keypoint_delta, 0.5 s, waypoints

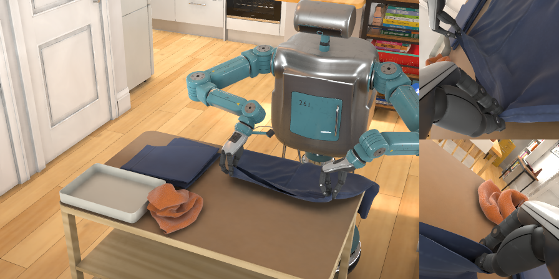R 69 972 1584, -10 99 -10, -70 -14 -70, 0, tips 14 39 125, 25 48 125, 4 49 126. L 388 968 1439, -9 98 -19, 91 0 -42, 0, tips 16 -37 126, 23 -51 126, 5 -50 127. Base. Camera 1829, 0 47 88, 100 0 0

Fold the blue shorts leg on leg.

R500500500t503519494i495490495m501493497 L500500500t501480493i497512495m500508496 B500500500
